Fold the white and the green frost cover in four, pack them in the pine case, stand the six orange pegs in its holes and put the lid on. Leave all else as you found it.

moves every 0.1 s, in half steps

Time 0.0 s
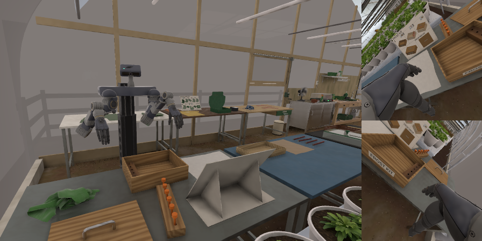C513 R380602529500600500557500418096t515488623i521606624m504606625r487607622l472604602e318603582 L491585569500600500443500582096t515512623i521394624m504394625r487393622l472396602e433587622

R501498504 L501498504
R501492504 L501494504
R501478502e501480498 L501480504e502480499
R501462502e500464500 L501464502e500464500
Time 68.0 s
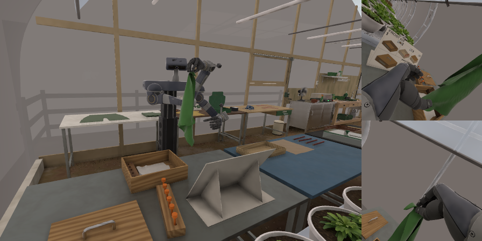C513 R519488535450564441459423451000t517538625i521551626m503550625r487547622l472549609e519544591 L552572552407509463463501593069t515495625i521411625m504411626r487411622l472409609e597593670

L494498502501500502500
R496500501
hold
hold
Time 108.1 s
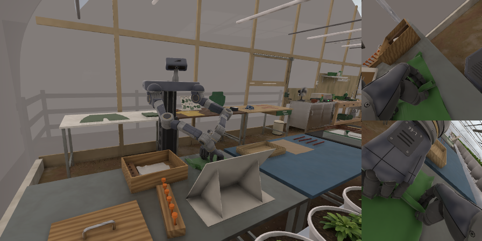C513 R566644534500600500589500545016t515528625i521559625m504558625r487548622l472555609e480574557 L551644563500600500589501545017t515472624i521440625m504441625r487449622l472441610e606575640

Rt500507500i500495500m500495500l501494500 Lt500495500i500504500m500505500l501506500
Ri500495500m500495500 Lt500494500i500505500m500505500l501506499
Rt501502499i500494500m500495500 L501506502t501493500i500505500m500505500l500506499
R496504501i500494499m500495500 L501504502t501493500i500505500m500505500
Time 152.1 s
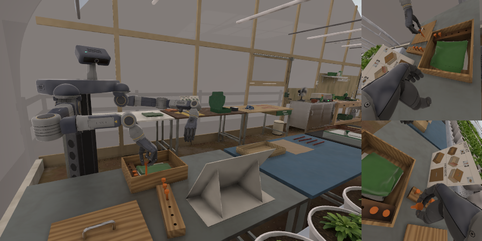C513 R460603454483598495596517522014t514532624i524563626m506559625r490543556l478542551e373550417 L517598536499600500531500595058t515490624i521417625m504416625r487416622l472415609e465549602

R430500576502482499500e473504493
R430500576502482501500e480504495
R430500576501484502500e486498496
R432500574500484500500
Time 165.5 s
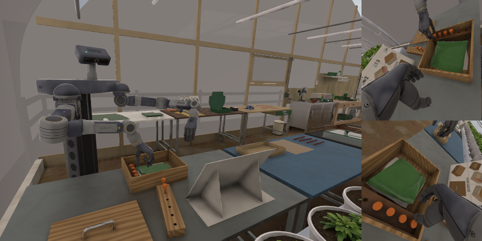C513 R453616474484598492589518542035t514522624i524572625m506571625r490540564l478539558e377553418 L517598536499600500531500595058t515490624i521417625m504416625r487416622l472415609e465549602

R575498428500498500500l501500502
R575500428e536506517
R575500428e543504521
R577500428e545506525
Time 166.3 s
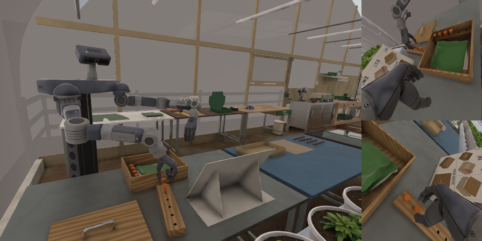C513 R486620444484598493589518543035t514522624i524572625m506572625r490540566l479539560e394556428 L517598536499600500531500595058t515490624i521417625m504416625r487416622l472415609e465549602

R504524493
hold
hold
hold
hold
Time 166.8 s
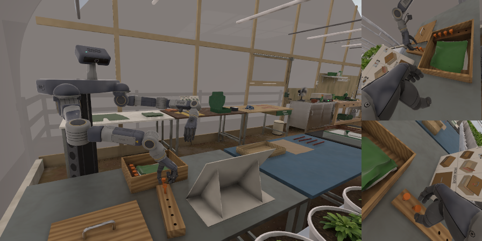C513 R486622444485599492589517543035t514522624i524572625m506572625r490540566l479539560e395558429 L517598536499600500531500595058t515490624i521417625m504416625r487416622l472415609e465549602

R498508494t501505500i500496500m500495500
R497518490
R496522495t500505500i500496500m500495500
R498520499t500504500i500496500m500495500
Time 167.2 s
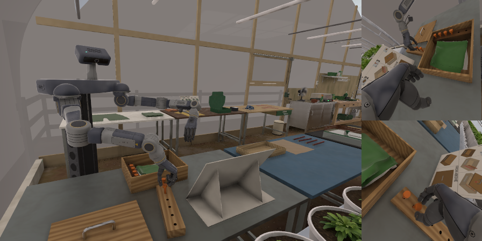C513 R486625443485598492589517543027t515526624i524568625m506567625r490540566l479539560e395560430 L517598536499600500531500595058t515490624i521417625m504416625r487416622l472415609e465549602

R498512501t500504500i500496500m500495500
R498502501500500500500t500504500i500496500m500495500
Rt500504500i500496500m500495500
R496498501t500499500i500496500m500495500
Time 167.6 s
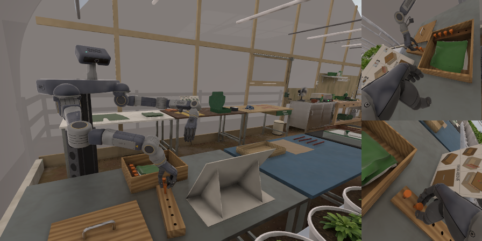C513 R486627442484598492589517542018t515530625i524564625m506561626r490540566l479539560e395561430 L517598536499600500531500595058t515490624i521417625m504416625r487416622l472415609e465549602

Rt500503499i499499500m500498499
Rt501510497i499498499m500497498r500500498l500501498
Rt501516495i499496498m500496497r500500497l501500497
R498496501i499494498m500494497l501500497
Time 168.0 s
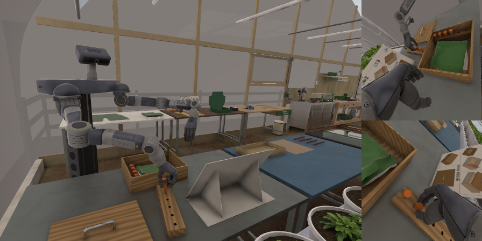C513 R486627442484598492589517542016t515531624i524564625m506561625r490540565l479539558e395561430 L517598536499600500531500595058t515490624i521417625m504416625r487416622l472415609e465549602

R498474501i499493498r500500497l501500497
R498448501t501512497i499492498m499493497r500500497e505472494
R496426499l500500498e504460491
R494414502r500500497l500500498e502458491
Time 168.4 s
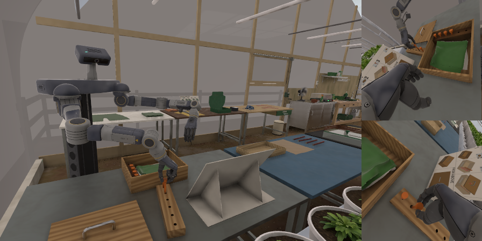C513 R486620442484598492589517542015t516532624i524563625m506560625r490540561l479539555e395555428 L517598536499600500531500595058t515490624i521417625m504416625r487416622l472415609e465549602

R483416513e494460487
R469430530t500512496m500495498r500501497l500501498e482464482
R448458550e464478475
R428486567e457490473
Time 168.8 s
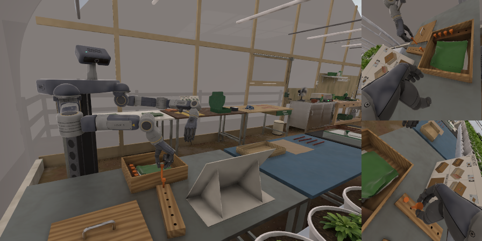C513 R480603449485599492589517542014t515533624i524564625m506559625r490541558l479540552e389548424 L517598536499600500531500595058t515490624i521417625m504416625r487416622l472415609e465549602

R419498573r500501499l500501499e455494475
R420498575e463492481
R422498577e469492486
R422498577r499501499l500501499e476490488
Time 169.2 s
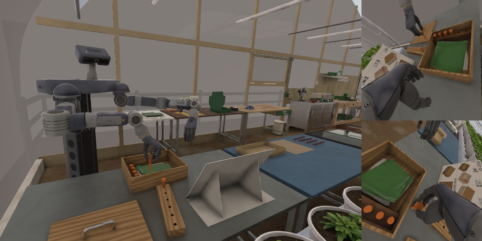C513 R462603465485598492589517542014t515533624i524564625m506559625r490542557l478541551e380546419 L517598536499600500531500595058t515490624i521417625m504416625r487416622l472415609e465549602

R420498577e481490493
R420498575e486492494
R422498575502502499500e495488497 Le502498493
R420502575e501494502
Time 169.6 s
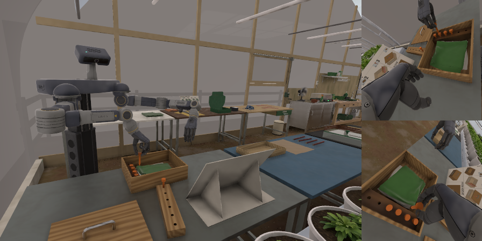C513 R445603482485599492589517542014t515533624i524564625m506559625r490542556l478542551e376543417 L517598536499600500531500595058t515490624i521417625m504416625r487416622l472415609e465549602

R422496575e514492504
R424502574e523496508
R439518561
R457538546
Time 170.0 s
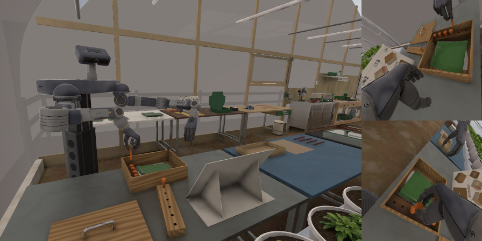C513 R431603495485599493589517542014t515533624i524564625m506559625r490542556l478542551e380543419 L517598536499600500531500595058t515490624i521417625m504416625r487416622l472415609e465549602

R478546525501500502500
R495544510
R501526502
hold
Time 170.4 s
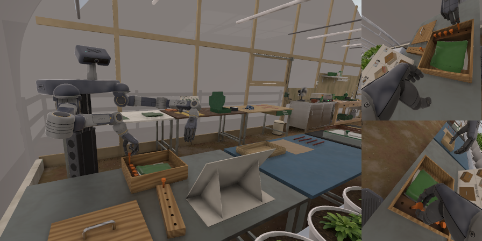C513 R427613500484598493589518542014t515533624i524564625m506559625r490542556l478542551e383549420 L517598536499600500531500595058t515490624i521417625m504416625r487416622l472415609e465549602

R498500499
hold
hold
R499504498i498491497m500496499r500501500
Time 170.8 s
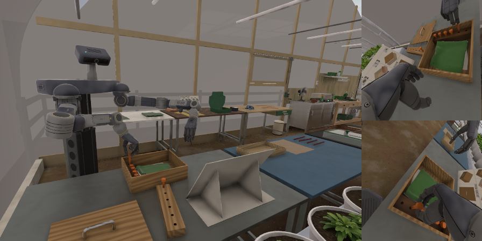C513 R427613500484598493589518542014t515533624i524564625m506559625r490542556l478542551e382549420 L517598536499600500531500595058t515490624i521417625m504416625r487416622l472415609e465549602

R499510496
R499512496
R498510499
R498512501
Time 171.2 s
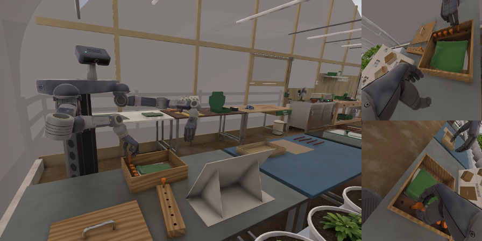C513 R428616499484598493589518542014t515533624i524563625m506560625r490543556l478542551e382550420 L517598536499600500531500595058t515490624i521417625m504416625r487416622l472415609e465549602

R498516501
R498522501e500508500
R498526501
R496530501
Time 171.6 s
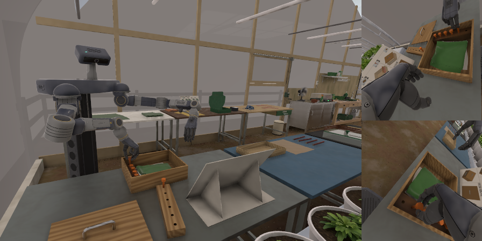C513 R428620499484598493589518542014t515533624i524563625m506560625r490543556l478542551e382553420 L517598536499600500531500595058t515490624i521417625m504416625r487416622l472415609e465549602

R497530503
R498522501
R498512501
R498506501
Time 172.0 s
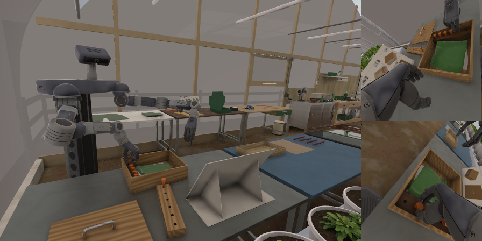C513 R428625499484598493589518542014t515533624i524563625m506560625r490543556l478542551e381556421 L517598536499600500531500595058t515490624i521417625m504416625r487416622l472415609e465549602

hold
hold
hold
R498498501t500506499i499495499m500498499
R501496502t501500500i500499500m500499500
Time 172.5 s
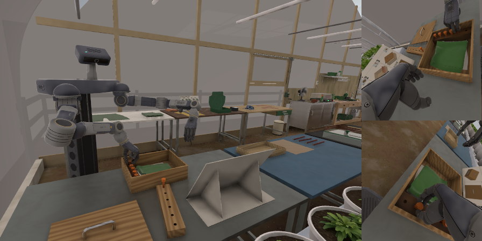C513 R428626500484598493589518542015t514532624i524564625m505560625r490543556l478542551e381556421 L517598536499600500531500595058t515490624i521417625m504416625r487416622l472415609e465549602

R501494504t500499500i500502500m500502500
R503490503t500498500i500503500m500503500
R504474501t500497500i500504500m500504500
R509456493t500493500i500507500m500510500r500499502l500499501e503466495
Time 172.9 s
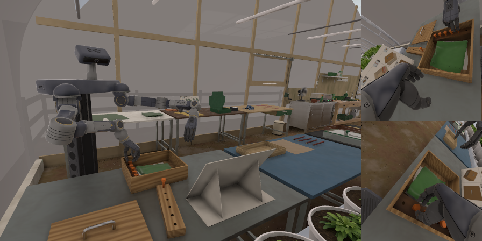C513 R429621500484598493589518542022t515528624i524567625m506564625r490543556l478542551e382555421 L517598536499600500531500595058t515490624i521417625m504416625r487416622l472415609e465549602

R532458472t500493500i500505500r500500504l501497503e495458491
R557470452r500499504l500499504e488466489
R572484440m501502500r500497504l501499503e492476494
R579494434r500498504l501500505
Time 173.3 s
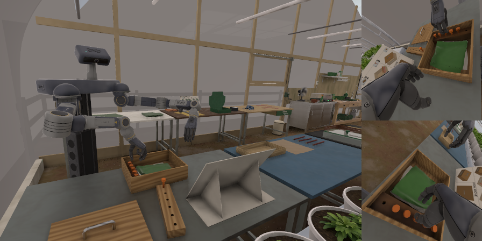C513 R440616491484598493589518542034t514522624i524571625m506571625r490541561l478540554e381547419 L517598536499600500531500595058t515490624i521417625m504416625r487416622l472415609e465549602

R581498433r500499505
R579500434r500501503l500500504
R577500434r500500502e517504508
R577500434e524504512
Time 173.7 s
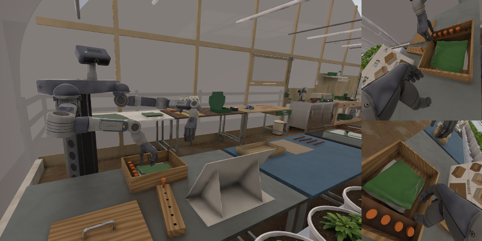C513 R460616474484598493589518542034t514522624i524571625m507571625r490540565l478539559e383548420 L517598536499600500531500595058t515490624i521417625m504416625r487416622l472415609e465549602

R579498434e530512516
R579500434e535518521
R575504437e538518524
R568508441e544518529
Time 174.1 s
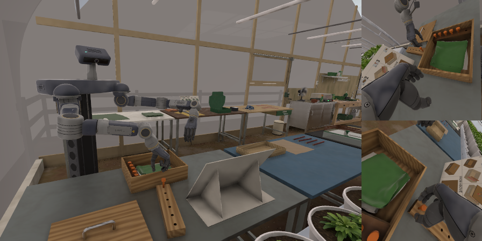C513 R478616460484598493589518542034t514522624i524571625m507571625r490540566l478539560e390551424 L517598536499600500531500595058t515490624i521417625m504416625r487416622l472415609e465549602

R547520460
R522530481
R504522493
hold
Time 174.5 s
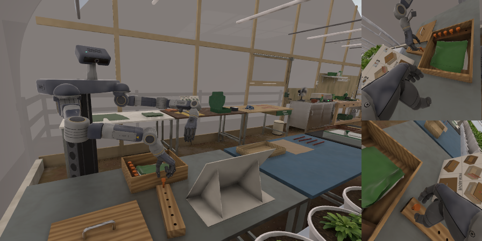C513 R483621456484598493589517542034t514522624i524571625m507571625r490540566l478539560e394555428 L517598536499600500531500595058t515490624i521417625m504416625r487416622l472415609e465549602

hold
hold
hold
R500510500t501504500i500496500m500496500
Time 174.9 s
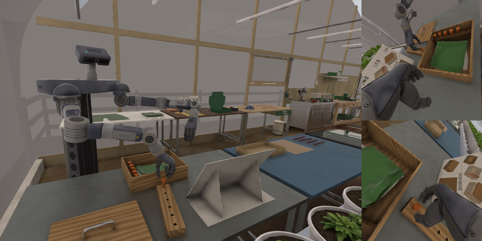C513 R483621456484599493589517542034t514522624i524571625m507571625r490540566l478539560e394555428 L517598536499600500531500595058t515490624i521417625m504416625r487416622l472415609e465549602

R499522498i500495500m500495500
R498526499t500504500i500495500m500495500
R498522501t500503500i500495500m500495500
R498512501t500503500i500495500m500495500
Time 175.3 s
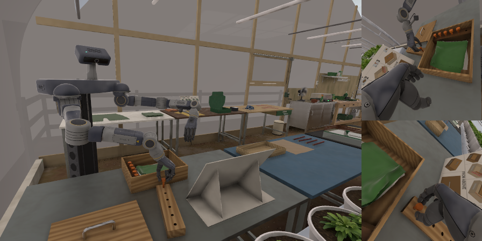C513 R483627455484598493589517542023t515527624i524565626m507565625r490540566l478539560e394558429 L517598536499600500531500595058t515490624i521417625m504416625r487416622l472415609e465549602

Rt500503500i500495500m500495500
Rt500504500i500494500m500495500
Rt500501500i500494500m500495500
Ri500498500m500499500
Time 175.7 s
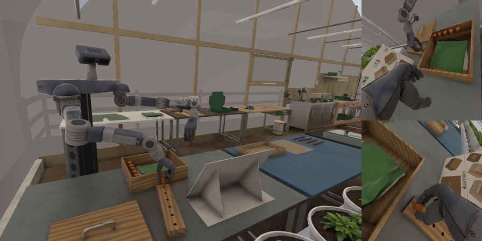C513 R483627455484599493589517542017t515527625i524560626m507560626r490540566l478539560e394558429 L517598536499600500531500595058t515490624i521417625m504416625r487416622l472415609e465549602

Rt501507498i499497498m500498498l501500499
Rt501514497i499496498m499496498r500500497l501500497
R498496501t502516495i499493497m499494497
R496476501t501514496r500500497
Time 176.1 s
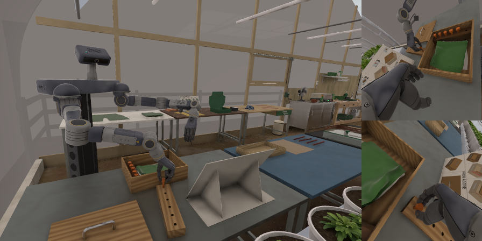C513 R483626455484598493589517542014t515531624i524560625m506560625r490540563l479539557e394558429 L517598536499600500531500595058t515490624i521417625m504416625r487416622l472415609e465549602

R496450501i498491497m500493497r500500497l501500498e500470494
R498428501l501501498e502458493
R495416504r500500497l500500498e500460494
R485416513r500501497l500500498e491460490
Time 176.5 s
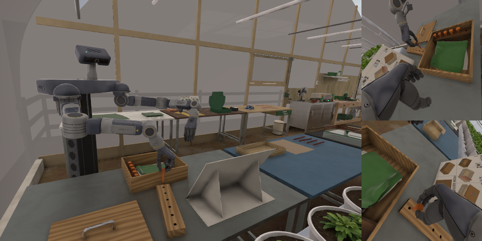C513 R483610456485599493589517542014t515530624i524560625m506560625r490540560l479540554e394550427 L517598536499600500531500595058t515490624i521417625m504416625r487416622l472415609e465549602

R469428523e483460486
R446458545t501513496r500501497l500501498e476470482
R426486561e467482480 Le500508494
R417498568e467486480
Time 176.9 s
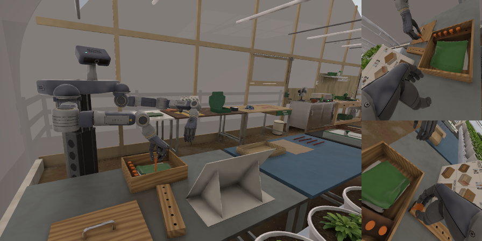C513 R470603466484599493589517542014t515530624i524560625m506559625r490541557l478541552e387543422 L517598536499600500531500595058t515490624i521417625m504416625r487416622l472415609e465550602

R418496569r500501499l500501499e473486485
R417500572500498500500e481486491
R419500571e486482494
R420500569500500500500r499501499
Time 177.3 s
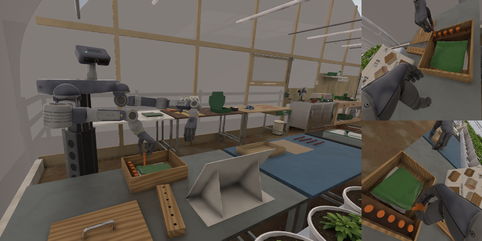C513 R452603482485599492589517542014t515530624i524560625m506559625r490542556l478542551e382539420 L517598536499600500531500595058t515490624i521417625m504416625r487416622l472415609e465549602

R418498569
R418498569e504490501
R418500569e514490506
R418500569e524494512
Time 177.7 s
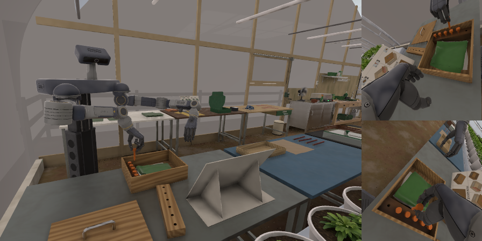C513 R437603495485599492589517542014t515530624i524560625m506559625r490542556l478542551e383536420 L517598536499600500531500595058t515490624i521417625m504416625r487416622l472415609e465549602

R420504569e534502515
R437520556e540516522
R458538541e537528519
R479546523e524534512
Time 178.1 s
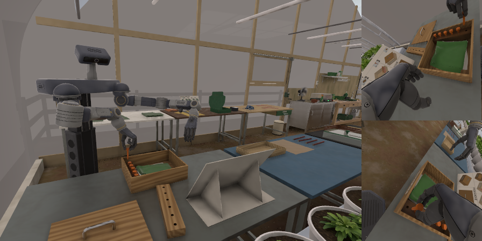C513 R423609508485598492589517542014t515530624i524560625m506559625r490542556l478542551e390539424 L517598536499600500531500595058t515490624i521417625m504416625r487416622l472415609e465549602

R494544508e510532505 Le501500496
R501526502
hold
R498500499
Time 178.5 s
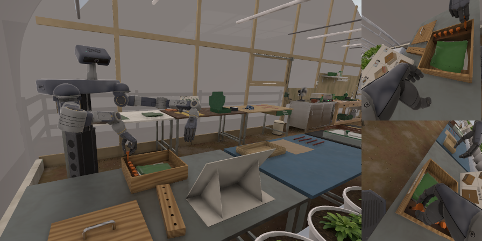C513 R423614509484598492589518542014t515530624i524560625m506559625r490542556l478542551e392544425 L517598536499600500531500595058t515490624i521417625m504416625r487416622l472415609e465549602

hold
R498500501
R498500507
R498500513
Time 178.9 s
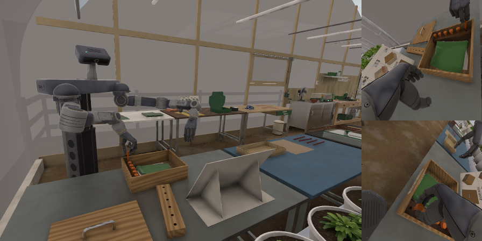C513 R423614509484598492589517542014t515530624i524560625m506559625r490542556l478542551e393544426 L517598536499600500531500595058t515490624i521417625m504416625r487416622l472415609e465549602

hold
hold
R498500501
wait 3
R494500502
